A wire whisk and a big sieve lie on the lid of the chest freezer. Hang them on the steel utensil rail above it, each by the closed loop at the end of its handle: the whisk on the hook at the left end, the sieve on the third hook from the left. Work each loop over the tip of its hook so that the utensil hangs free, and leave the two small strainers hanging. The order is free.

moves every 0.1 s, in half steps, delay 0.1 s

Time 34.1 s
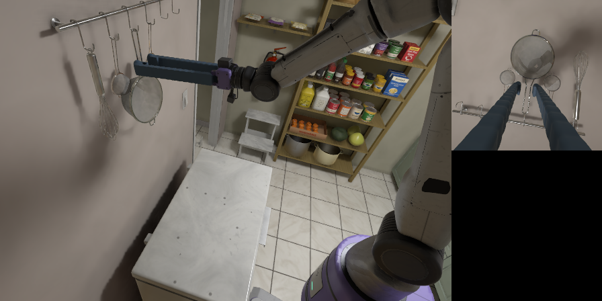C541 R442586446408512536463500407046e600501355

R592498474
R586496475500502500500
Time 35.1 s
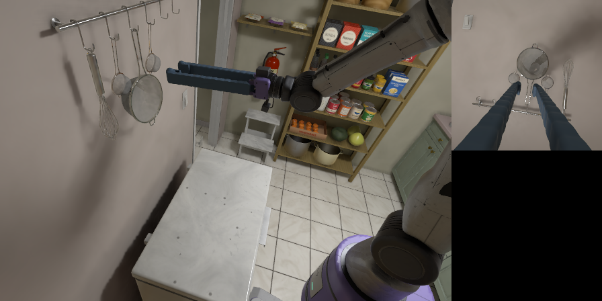C541 R468586439408512537462500407046e618496344

hold
hold
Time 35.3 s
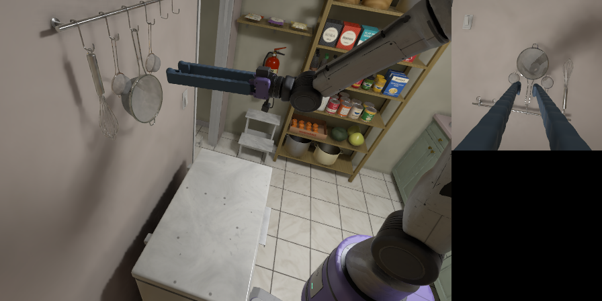C541 R468585438408512537462500407046e618496344

hold
hold
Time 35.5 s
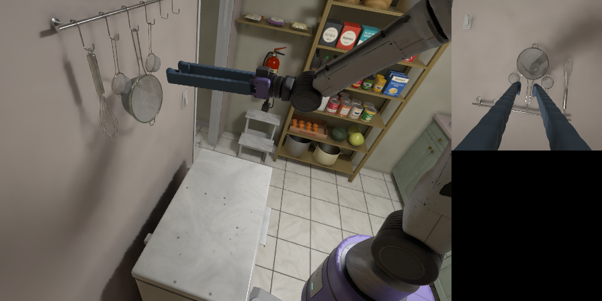C541 R468586439408513537462500407046e618496344

hold
hold
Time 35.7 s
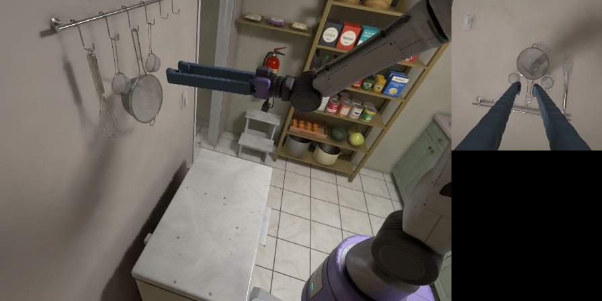C541 R468586438408512537462500407046e618496344

hold
hold
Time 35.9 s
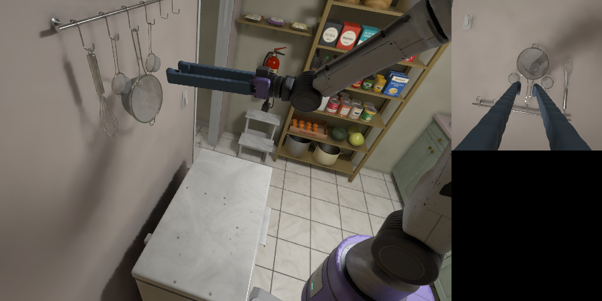C541 R468586438408512537462500407046e618496344

done
